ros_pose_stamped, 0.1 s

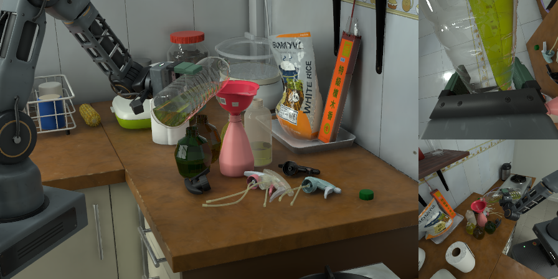R 381 -284 278, -7 -100 -1, 10 0 -99, 81. Camera -881 -996 674, 83 45 -34, 46 -89 -4
pose: {position: {x: 0.3811, y: -0.2845, z: 0.2783}, orientation: {x: 0.061, y: 0.708, z: -0.703, w: 0.010}}
gripper: {position: 0.0810}

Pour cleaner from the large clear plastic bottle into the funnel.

pose: {position: {x: 0.3794, y: -0.2892, z: 0.2862}, orientation: {x: 0.032, y: 0.709, z: -0.705, w: -0.020}}
gripper: {position: 0.0770}
